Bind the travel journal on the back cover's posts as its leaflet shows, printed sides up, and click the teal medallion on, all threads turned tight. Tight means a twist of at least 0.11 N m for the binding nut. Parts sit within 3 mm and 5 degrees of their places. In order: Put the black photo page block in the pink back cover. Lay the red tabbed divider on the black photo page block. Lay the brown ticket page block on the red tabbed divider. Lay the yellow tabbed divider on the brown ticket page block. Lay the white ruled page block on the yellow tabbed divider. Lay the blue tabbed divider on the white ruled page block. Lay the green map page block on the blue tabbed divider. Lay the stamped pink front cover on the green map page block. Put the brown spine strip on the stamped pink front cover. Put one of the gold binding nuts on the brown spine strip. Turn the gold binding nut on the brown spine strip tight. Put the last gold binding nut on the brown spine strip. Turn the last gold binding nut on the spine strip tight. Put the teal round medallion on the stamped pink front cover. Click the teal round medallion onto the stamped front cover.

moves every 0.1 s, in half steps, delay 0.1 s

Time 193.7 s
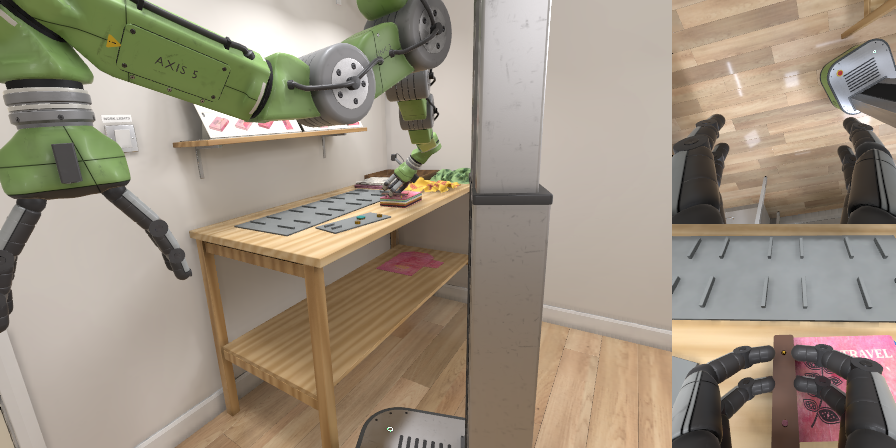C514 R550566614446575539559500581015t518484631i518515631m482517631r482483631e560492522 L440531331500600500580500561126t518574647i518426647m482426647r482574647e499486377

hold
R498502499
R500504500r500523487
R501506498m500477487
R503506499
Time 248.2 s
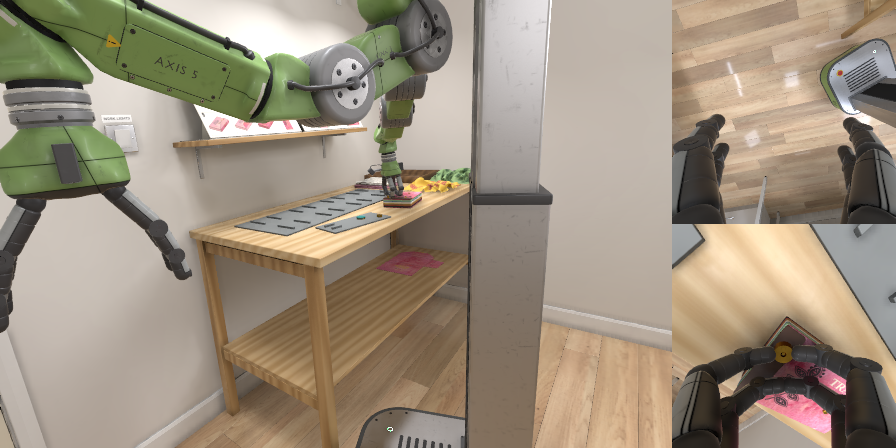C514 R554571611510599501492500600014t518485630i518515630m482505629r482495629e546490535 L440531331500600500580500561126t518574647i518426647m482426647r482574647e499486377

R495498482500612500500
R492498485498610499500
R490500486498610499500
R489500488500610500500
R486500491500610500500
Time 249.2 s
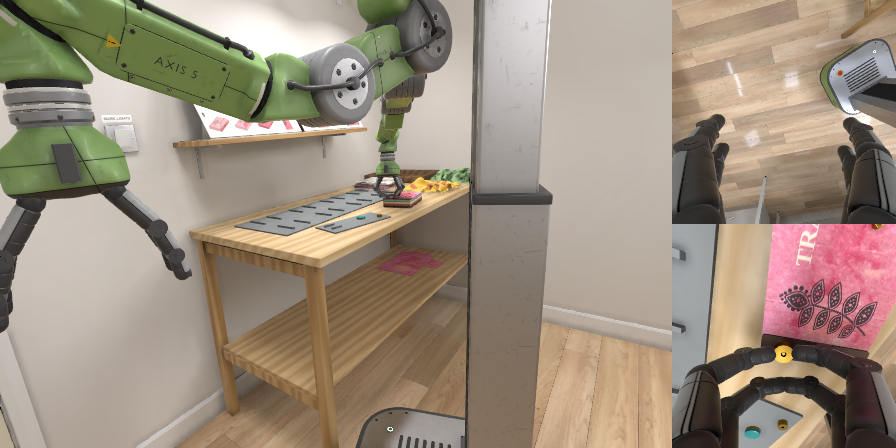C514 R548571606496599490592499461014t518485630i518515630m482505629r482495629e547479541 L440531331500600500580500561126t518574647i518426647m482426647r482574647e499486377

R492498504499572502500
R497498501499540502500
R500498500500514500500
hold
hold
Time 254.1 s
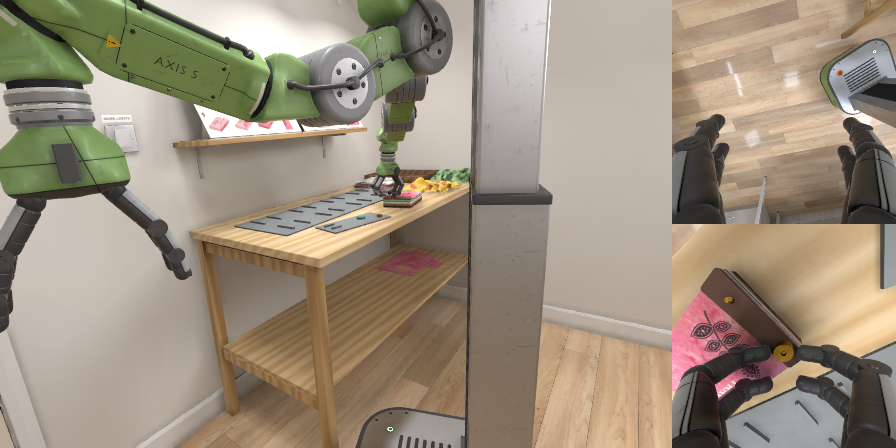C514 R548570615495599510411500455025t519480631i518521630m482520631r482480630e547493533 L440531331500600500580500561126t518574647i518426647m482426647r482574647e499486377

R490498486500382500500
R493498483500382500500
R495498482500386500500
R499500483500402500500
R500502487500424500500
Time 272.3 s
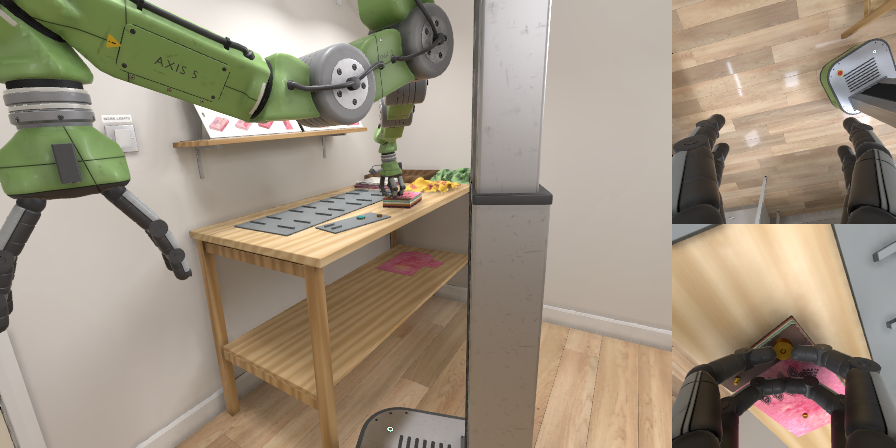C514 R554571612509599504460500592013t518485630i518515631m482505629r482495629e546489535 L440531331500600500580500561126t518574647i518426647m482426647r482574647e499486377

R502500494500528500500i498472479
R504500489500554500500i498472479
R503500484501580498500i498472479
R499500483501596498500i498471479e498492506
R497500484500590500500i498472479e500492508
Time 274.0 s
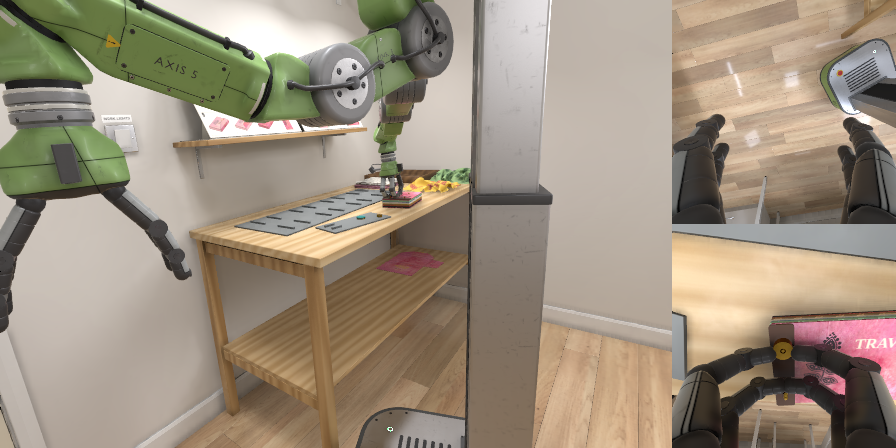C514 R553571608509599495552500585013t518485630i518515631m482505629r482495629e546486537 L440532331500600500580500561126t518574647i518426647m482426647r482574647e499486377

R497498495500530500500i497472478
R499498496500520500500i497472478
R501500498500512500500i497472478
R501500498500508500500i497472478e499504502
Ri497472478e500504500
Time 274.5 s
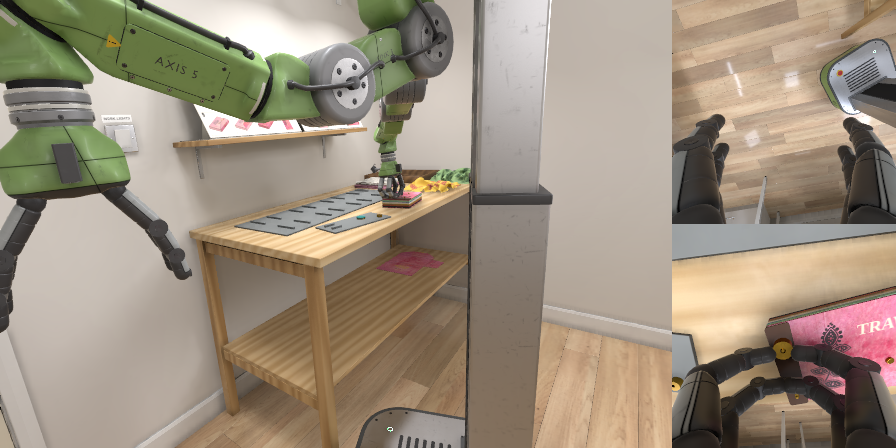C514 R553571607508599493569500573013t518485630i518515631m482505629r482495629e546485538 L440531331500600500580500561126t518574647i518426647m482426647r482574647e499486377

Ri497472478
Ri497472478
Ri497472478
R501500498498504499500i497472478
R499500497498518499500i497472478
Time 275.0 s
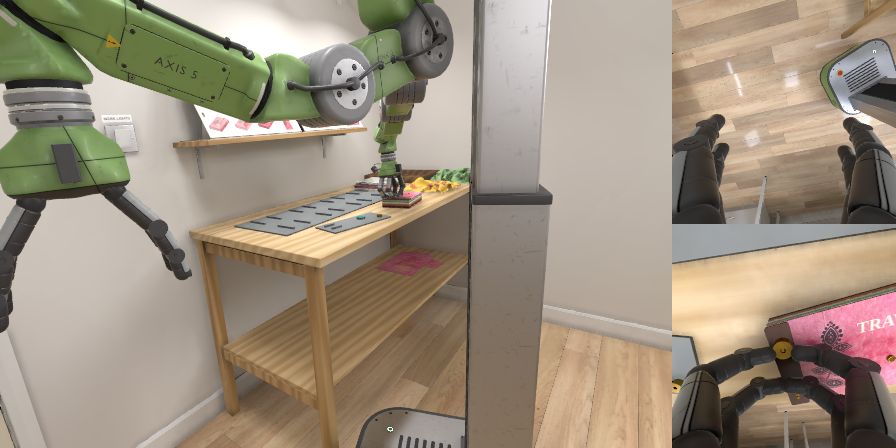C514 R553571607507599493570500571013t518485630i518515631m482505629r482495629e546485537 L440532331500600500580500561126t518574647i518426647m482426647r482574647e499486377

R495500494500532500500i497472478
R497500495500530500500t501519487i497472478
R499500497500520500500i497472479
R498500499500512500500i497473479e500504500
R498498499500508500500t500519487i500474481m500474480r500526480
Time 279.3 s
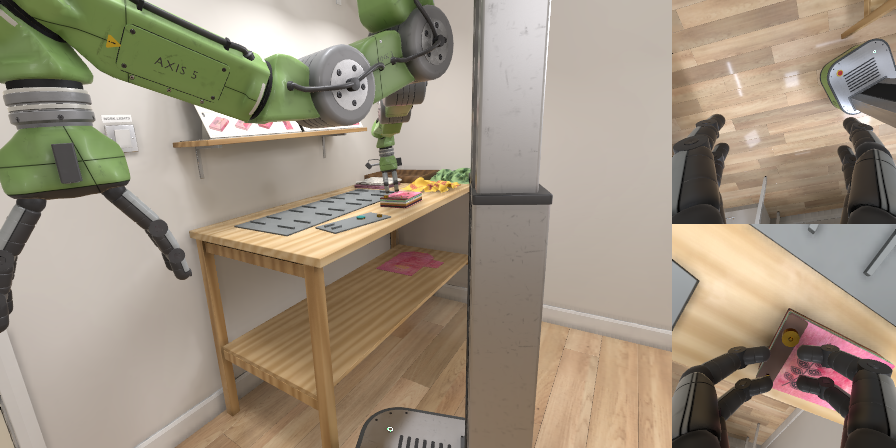C514 R553566612511599499504500600025t518480630i518521630m482521631r482480631e546486537 L440531331500600500580500561126t518574647i518426647m482426647r482574647e499487376

R494498519502400501500
R492500518500404500500
R491498516500418500500
R493498510502436501500
R497500503502464501500
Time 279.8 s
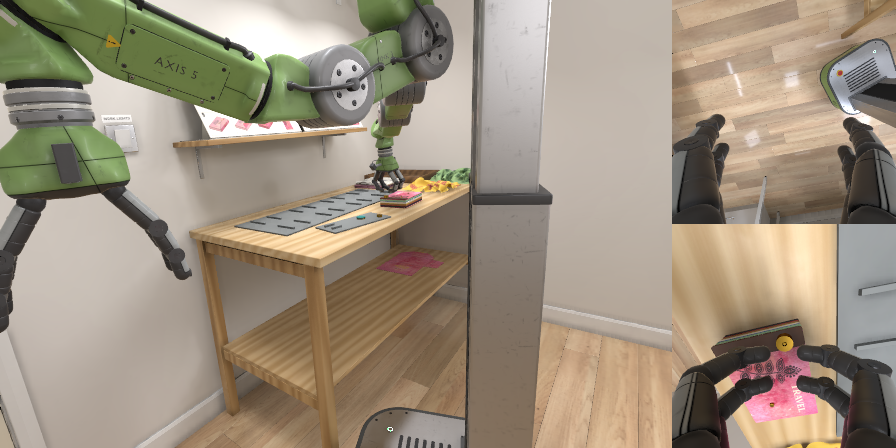C514 R550566617507599507428500570025t518480630i518521630m482521631r482480631e545489537 L440531331500600500580500561126t518574647i518426647m482426647r482574647e499487376

Re500512500
hold
R501498498500500500500
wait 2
R501502498
R501506498
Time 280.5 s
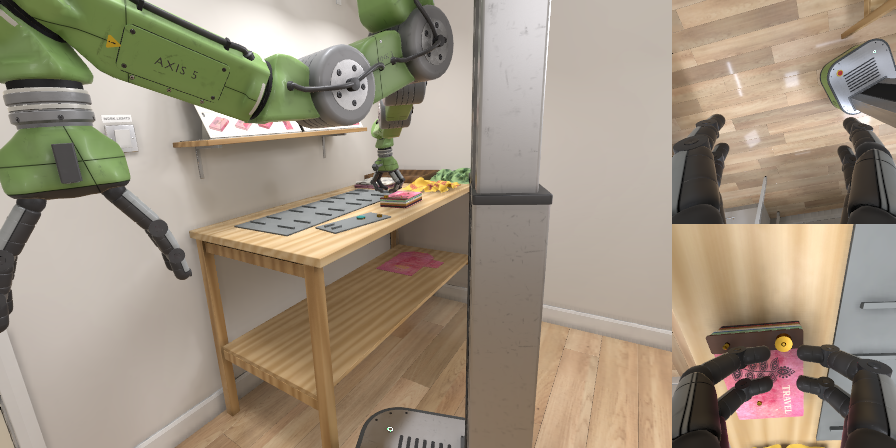C514 R550566618506599508421500562025t518480630i518521630m482521631r482480631e546490537 L440531331500600500580500561126t518574647i518426647m482426647r482574647e499487376

R501508498
R501510498
R501510498
R501510498
R503508499
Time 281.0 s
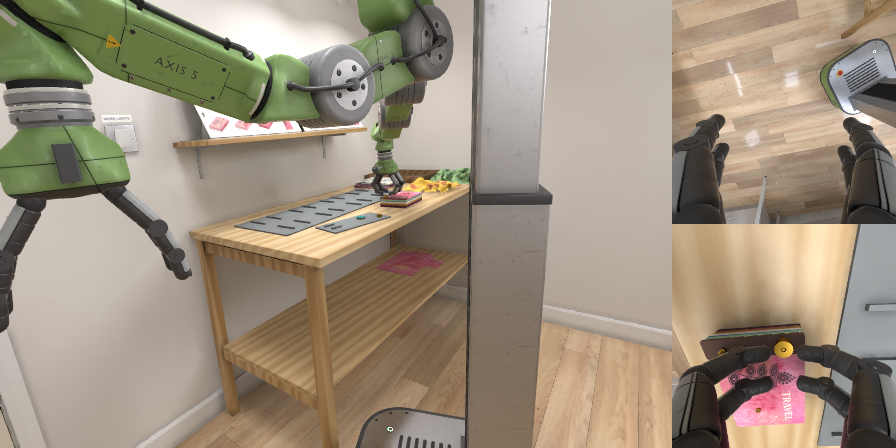C514 R550569618506599508421500562025t518480630i518521630m482521631r482480631e545491537 L440531331500600500580500561126t518574647i518426647m482426647r482574647e499487376

R503506499
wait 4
R501498498
hold
hold
R502500501
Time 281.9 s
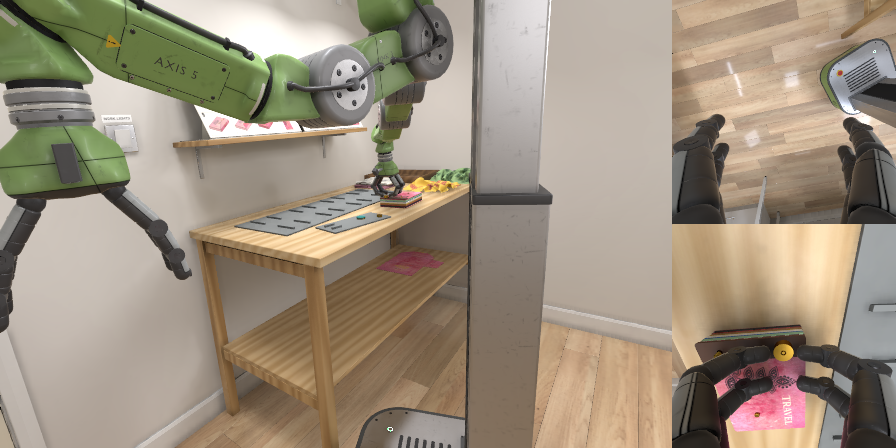C514 R550570618506599508422500562025t518480630i518521630m482521631r482480631e546491537 L440531331500600500580500561126t518574647i518426647m482426647r482574647e499487376

hold
R502500501
hold
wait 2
Rt500505500i500495500m500495500r500505500
hold
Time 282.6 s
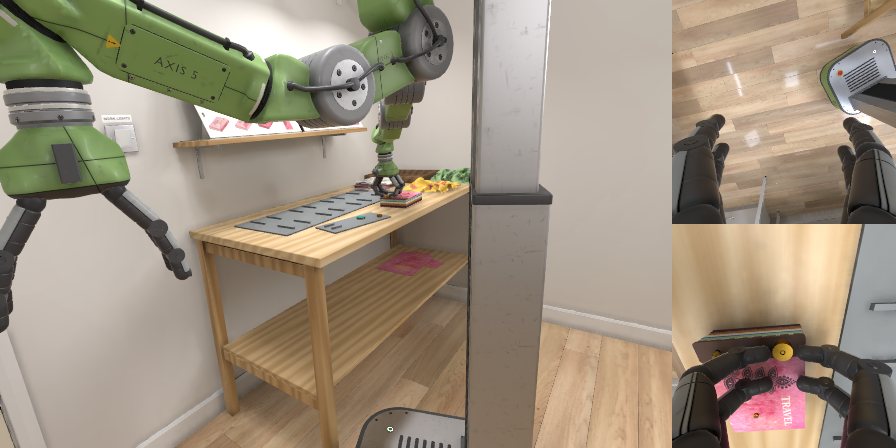C514 R550571618506599508421500562025t518480630i518521630m482521631r482480631e546490538 L440531331500600500580500561126t518574647i518426647m482426647r482574647e499487376

Rm500495500r500505500
Rt500498500i500495500m500495500r500505500
Ri500500501m500495500r500505500
Rm500495500r500505500
R503498499i500501500m500495500r500505500
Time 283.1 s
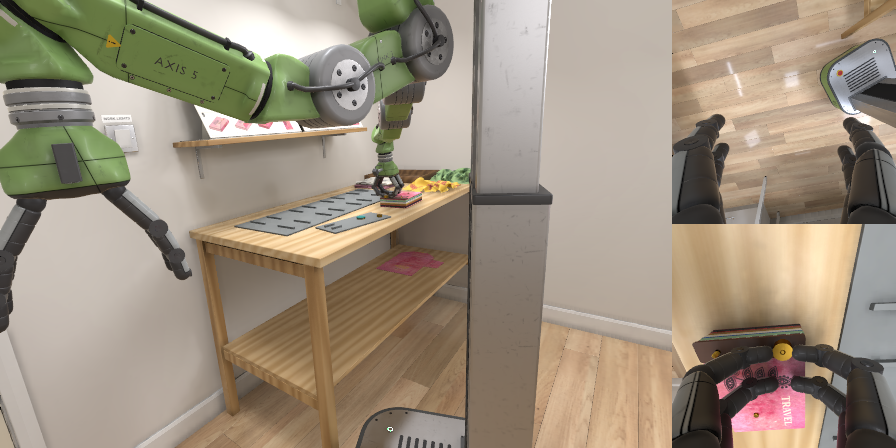C514 R550571618506599509421500562018t518482630i518516631m482513631r482487631e546490538 L440531331500600500580500561126t518574647i518426647m482426647r482574647e499487376

Rm500495500r500505500
Rm500495500r500505500
Rm500495500r500505500
Rt500509496i500488494m500490493r500510493
Rt500517492i500478487m500481485r500519485
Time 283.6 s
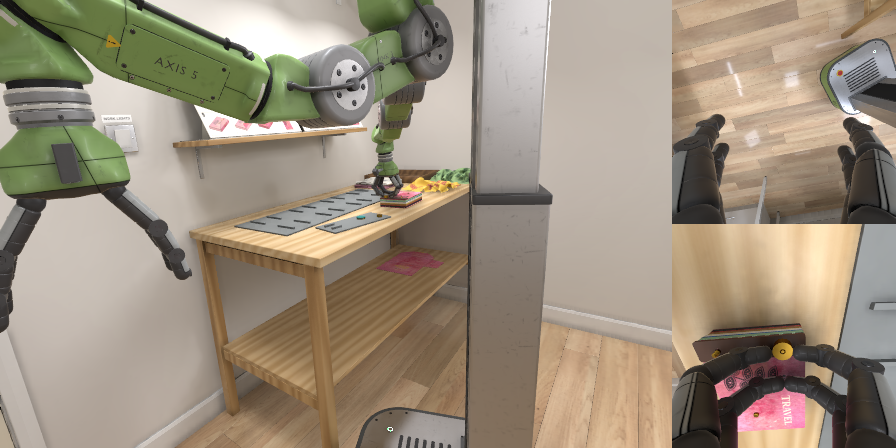C514 R550571618506599508421500562020t518481630i518517631m482507631r482493631e546490538 L440531331500600500580500561126t518574647i518426647m482426647r482574647e499487376

Rt500521488i500472480m500475478r500525477
Rt500519489m500476480r500524480
Ri500472480m500475481r500525480
hold
Ri500471479
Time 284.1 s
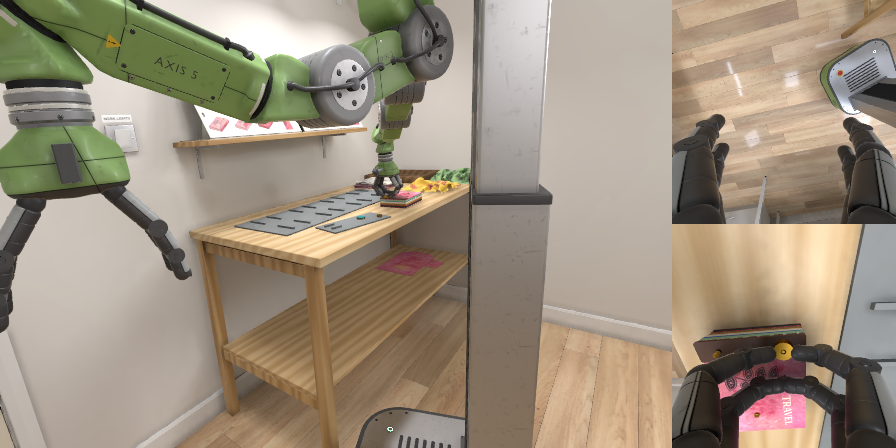C514 R550571618506599508422500562013t518485630i518515631m482505629r482495630e546490538 L440531331500600500580500561126t518574647i518426647m482426647r482574647e499487376

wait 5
R501498498500510500500
R504498495500526500500
R504498495500532500500
R504498495500524500500
R503498497500514500500
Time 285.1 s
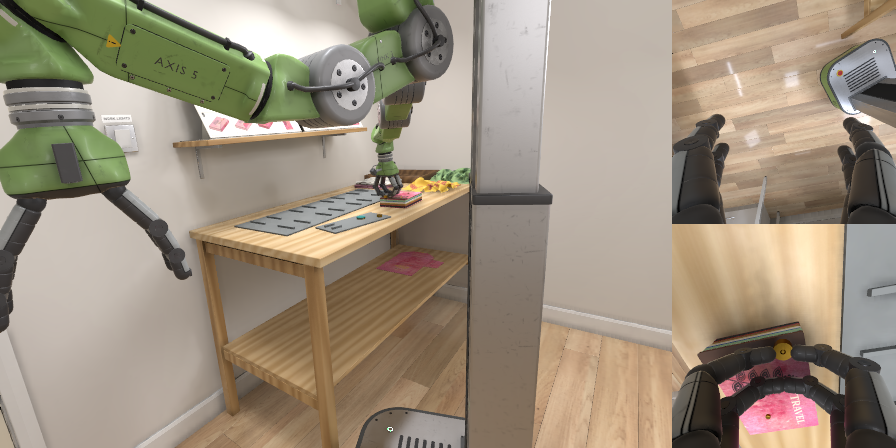C514 R550571618508599507433500574013t518485630i518515631m482505629r482495630e545490538 L440531331500600500580500561126t518574647i518426647m482426647r482574647e499487376

R503498497500510500500
hold
hold
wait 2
R503498497t501519487m500476480
hold
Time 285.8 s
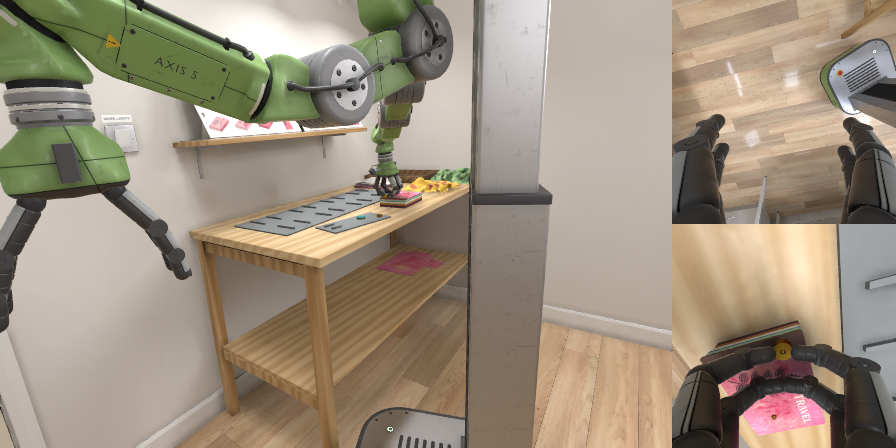C514 R551571618508599507437500578013t518485630i518515631m482505629r482495630e545490539 L440531331500600500580500561126t518574647i518426647m482426647r482574647e499487376

hold
hold
R504498493500520500500
R505498491500534500500
R504498493500530500500
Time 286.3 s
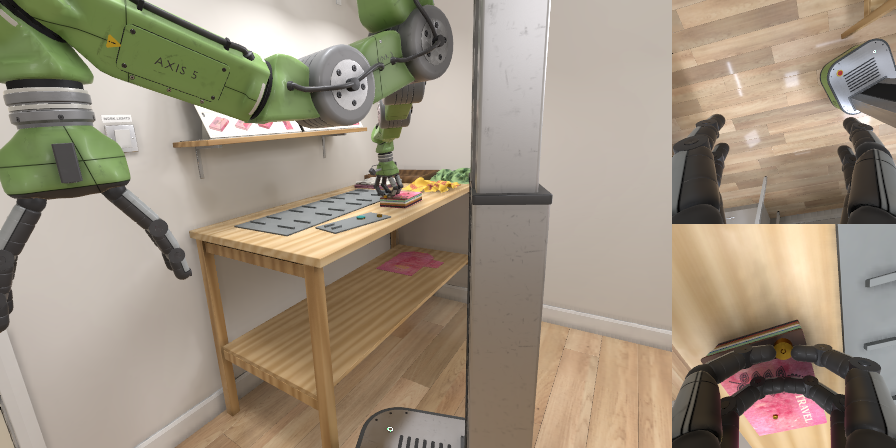C514 R551571617508599507442500581014t519485630i518515631m482505629r482495630e546489538 L440531331500600500580500561126t518574647i518426647m482426647r482574647e499487376

R502498494500520500500
R501498496500512500500
R501498498500508500500
R503498499
hold
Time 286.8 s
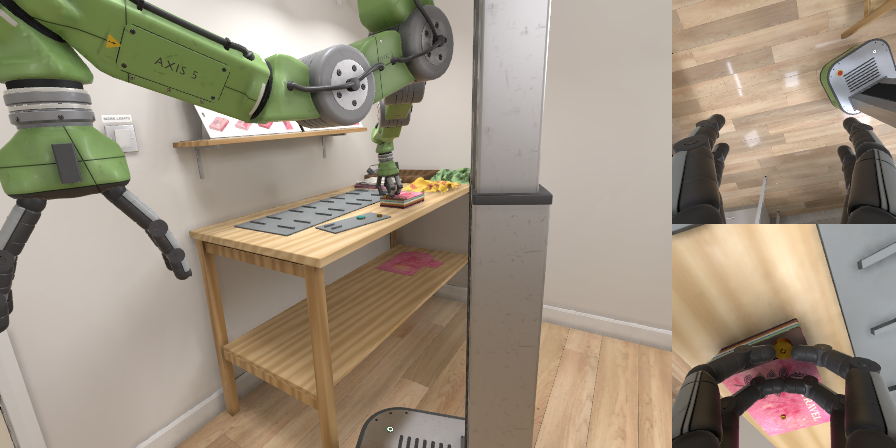C514 R552571617510599505456500590014t519485631i518515631m482505629r482495630e545489539 L440531331500600500580500561126t518574647i518426647m482426647r482574647e499487376

R501498498500502500500
hold
hold
R504498495500520500500
R504498493500534500500
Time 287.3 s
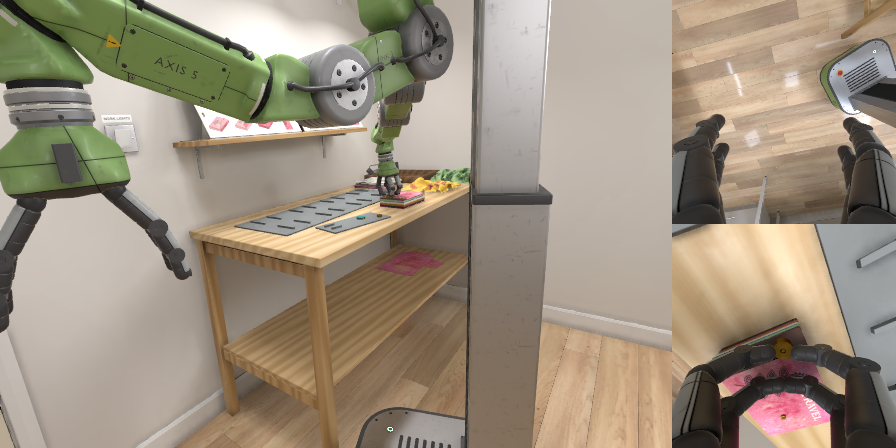C514 R552571616510599504458500591014t519485631i518515631m482505629r482495630e545489539 L440531331500600500580500561126t518574647i518426647m482426647r482574647e499487376

R502498492500530500500
R502498494502520501500
R502498494502512501500
R501498496500508500500
Rt499518487i500473481m500477482r500523481
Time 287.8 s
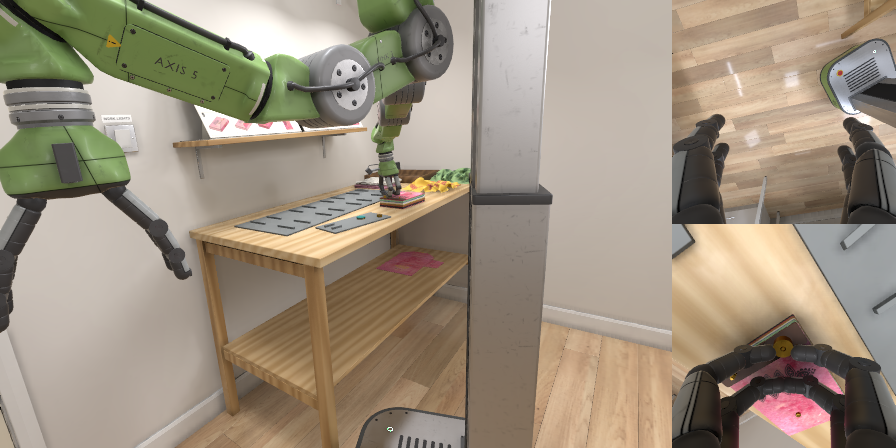C514 R552570615510599503477499597014t519485631i518515631m482505629r482495630e545488539 L440531331500600500580500561126t518574647i518426647m482426647r482574647e499487376

R501498498500502500500t499515489i500477485m500481486r500520485
Rt499515490i501478486m500482487r500519486
Rt500510493i501484491m500487491r500514491
Rt500507496i500489495m500491495r500510495
Rt500502498i500496498m500497498r500504498
Rt500499500i500501500m500499500r500500499
Rt500498500m500500499r500499500
Rt500498500i500502500m500501499r500499499
Rt500498500i500502500m500502499r500498499
Rt501495500i500506500m500507500r500494500
Rt501495500i500507499m500512500r500488500
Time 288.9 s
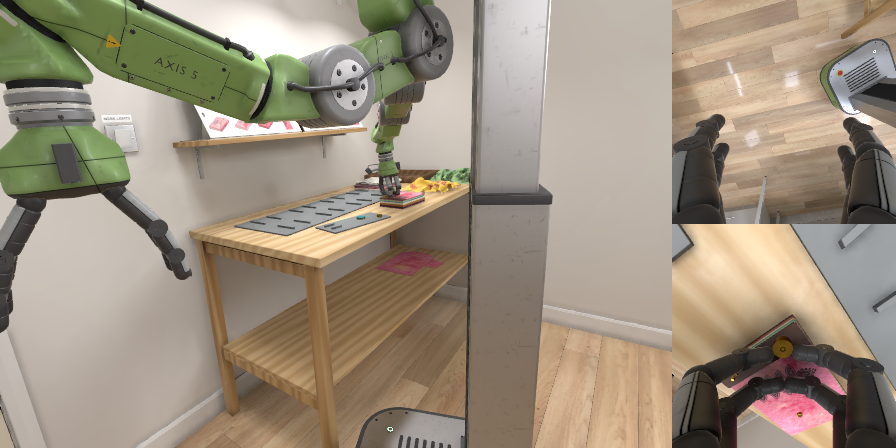C514 R552570615510599502479500598018t518483630i518517631m482507630r482492630e545488539 L440531331500600500580500561126t518574647i518426647m482426647r482574647e499487376

R501498498t501498500i500504500m500511501r500489501
Ri500500499
Rt500501500i500498500
hold
Rm500501500
hold
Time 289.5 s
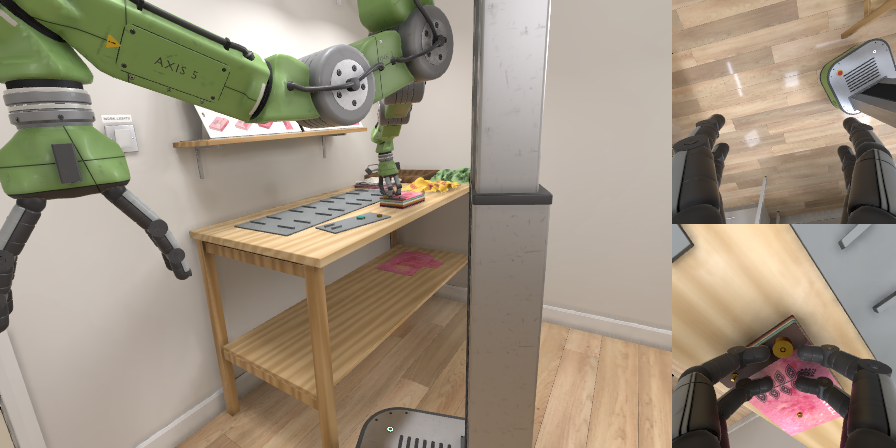C514 R552571615510599502479500598025t519479630i518520631m482520630r482480631e545488539 L440531331500600500580500561126t518574647i518426647m482426647r482574647e499487376

hold
R501496498t500497500i500503500m500504500r500496500
R501492498
R501486498i500503500
R501480496
R499474489
R498472480501502503500
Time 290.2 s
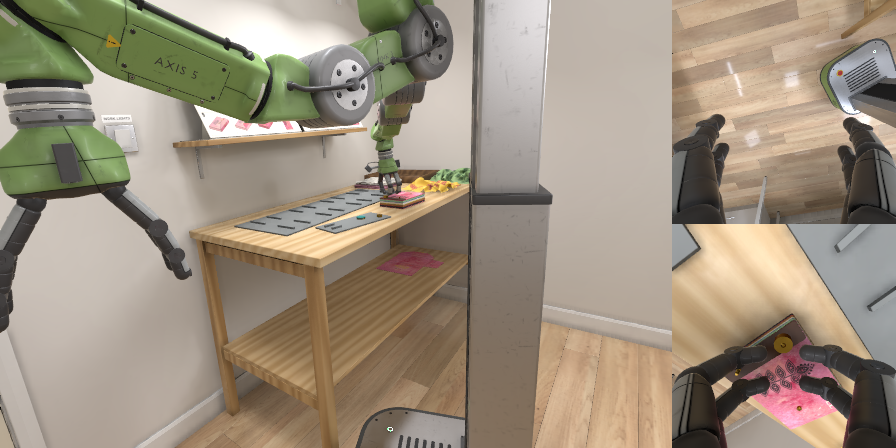C514 R552567615510599503479500598031t519476630i518523631m482524630r482477631e545487539 L440531331500600500580500561126t518574647i518426647m482426647r482574647e499487376

R496478472505512510500
R495486463509522519500
R492494451509526524500
R492498445509526524500
R489498442511526524500
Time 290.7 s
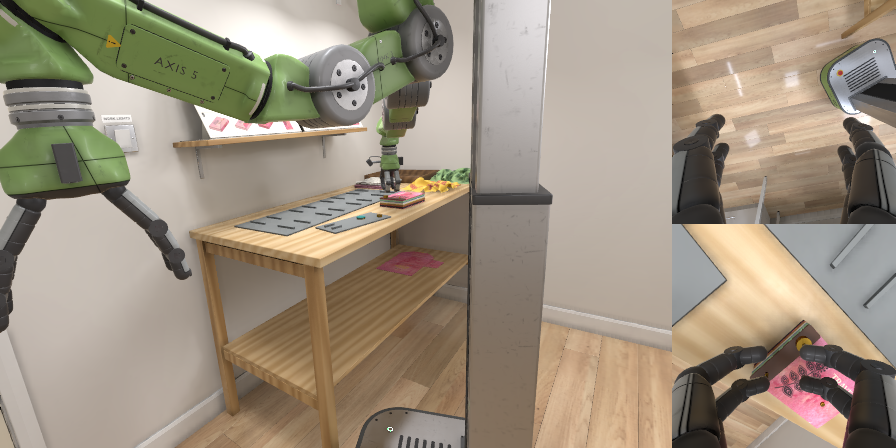C514 R550564606498600509495491599031t519476630i518523631m482524630r482476631e547491526 L440531331500600500580500561126t518574647i518426647m482426647r482574647e499487377

R489498442511526524500
R489498442511526526500
R489498442511526526500
R489500442509526526500
R489500442504524526500
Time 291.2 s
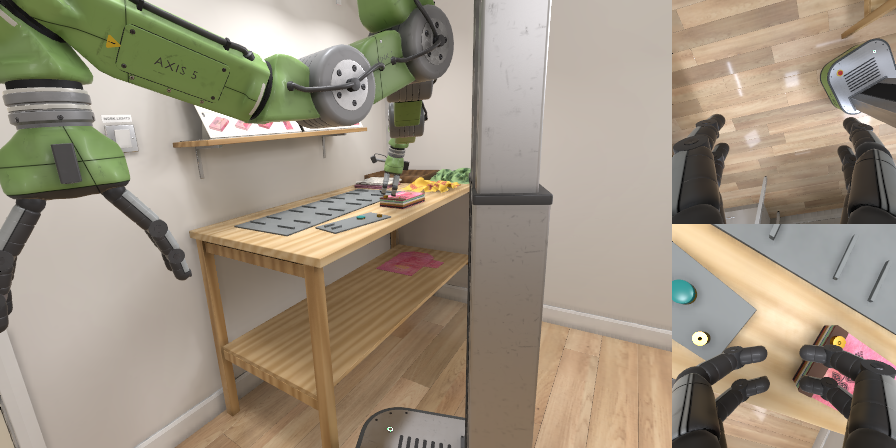C514 R546563591479595522522483596031t519476630i518523631m482524630r482476631e548496503 L440532331500600500580500561126t518574647i518426647m482426647r482574647e499487377

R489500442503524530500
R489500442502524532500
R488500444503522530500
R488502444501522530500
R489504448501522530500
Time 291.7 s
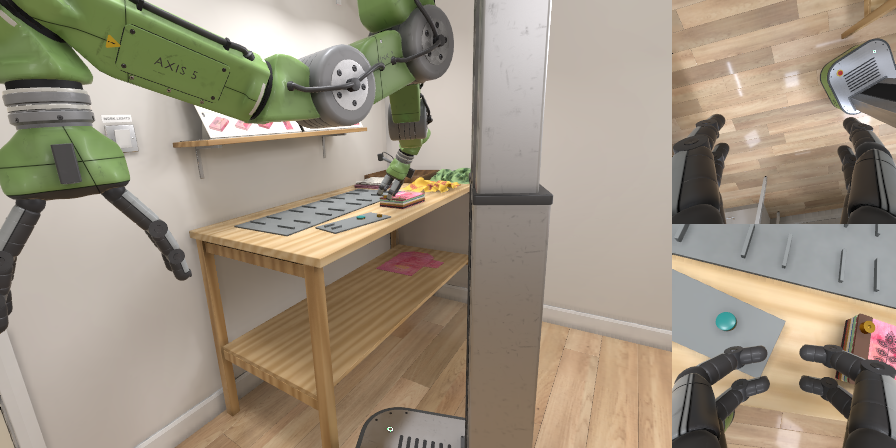C514 R542562576460586532546489588031t519476630i518523631m482524630r482476631e546497484 L440532331500600500580500561126t518574647i518426647m482426647r482574647e499487377

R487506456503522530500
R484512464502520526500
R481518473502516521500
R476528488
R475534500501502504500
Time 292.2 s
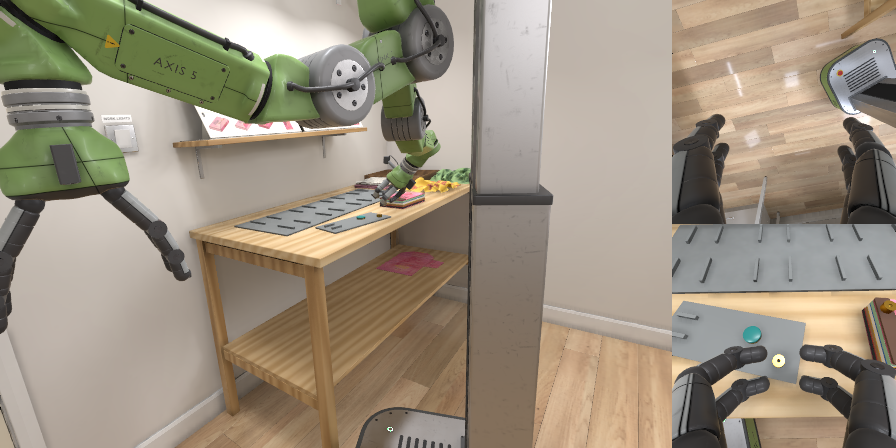C514 R537565566448575541562500578031t519476630i518523631m482524630r482476631e541497472 L440532331500600500580500561126t518574647i518426647m482426647r482574647e499487376

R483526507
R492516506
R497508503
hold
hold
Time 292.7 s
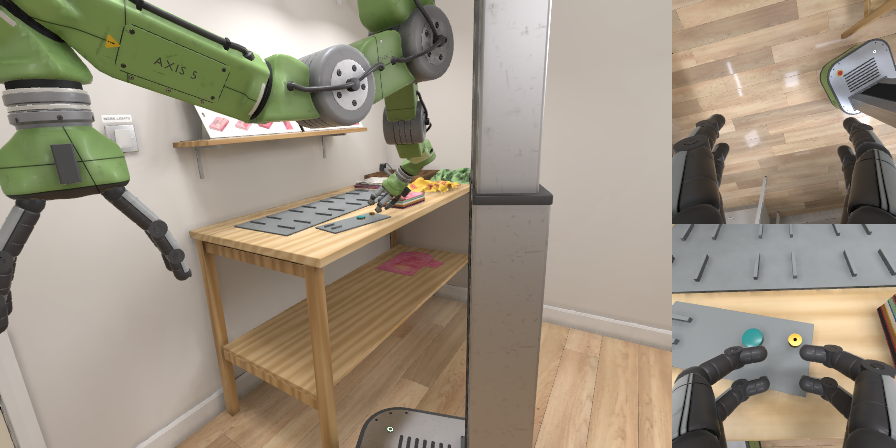C514 R533570567448574542562500578031t519476630i518523631m482524630r482476631e542499472 L440532331500600500580500561126t518574647i518426647m482426647r482574647e499487376

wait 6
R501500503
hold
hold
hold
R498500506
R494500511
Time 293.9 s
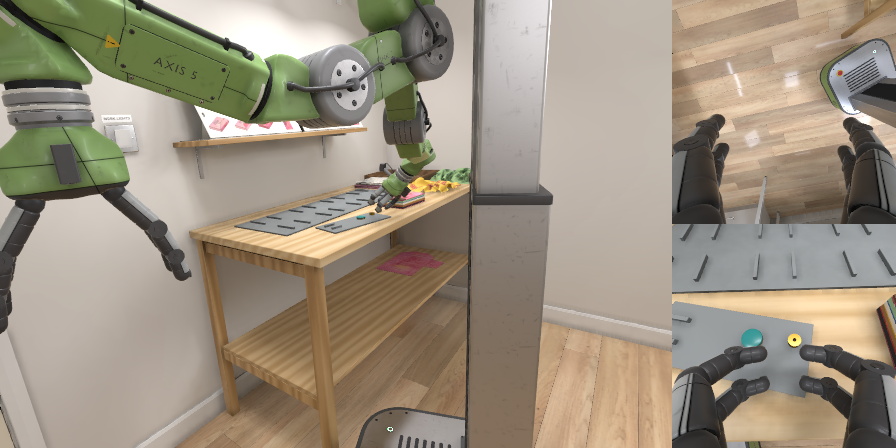C514 R533570567448574542562500578031t519476630i518523631m482524630r482476631e542499472 L440532331500600500580500561126t518574647i518426647m482426647r482574647e499487376

R489500522
R483500533
R480500538
R480500538
R486500525
